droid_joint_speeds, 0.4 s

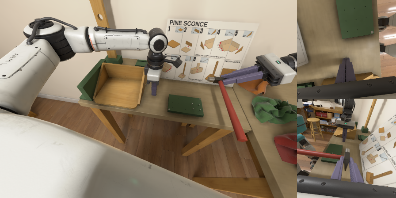R joints 74 33 -51 43 -60 101 -85, 571 -174 121, -15 85 -50, 98 18 0, 20. L joints 94 30 -96 92 93 -86 -18, 485 120 12, 0 0 -100, -99 -16 0, 1. Torso joints 291. Base. Head 20 52. Camera 141 26 413, 58 21 -79, 34 -94 0

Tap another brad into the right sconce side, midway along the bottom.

[-0.19, 0.07, 0.02, 0.48, 0.03, -0.26, 0.23, 1.00, 0.05, 0.09, 0.02, -0.08, 0.01, -0.11, -0.17, 1.00, 0.000, 0.000, 0.000, 0.000, 0.00, 0.00]
